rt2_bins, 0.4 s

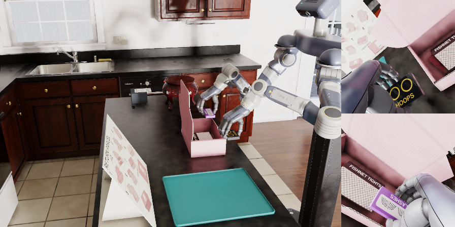R 534 -86 137, -1 0 -100, 100 1 -1, 43, tips 15 16 124, 21 74 126, 4 74 125, -13 74 121, -28 70 109. L 498 200 142, 0 0 -100, -100 0 0, 50, tips 16 -13 124, 21 -78 125, 5 -78 125, -13 -78 122, -28 -90 109. Base. Camera 903 1427 750, -10 -92 -37, -99 12 -2

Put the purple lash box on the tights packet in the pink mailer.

0 160 154 87 128 128 128 179 128 128 128 128 128 128 128 128 128 128 128 128 128 128 128 128 128 128 128 128 128 161 128 128 128 128 128 128 128 128 128 128 128 128 128 128 128 128 128 128
